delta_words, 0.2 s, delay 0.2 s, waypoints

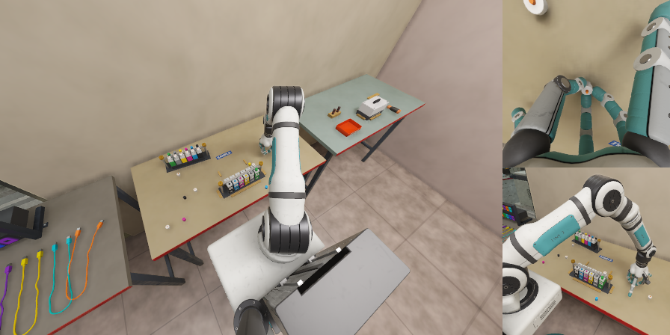R 104 838 724, 0 100 0, -97 0 -24, 15, tips 0 -13 148, 108 -35 134, 10 14 147, -10 14 147, -111 -36 131. Base. Camera 861, 0 82 58, 100 0 0

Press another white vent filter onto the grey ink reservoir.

R up 3 close 15t500517489i494502505m491488491r509487491l510503508 B499500500
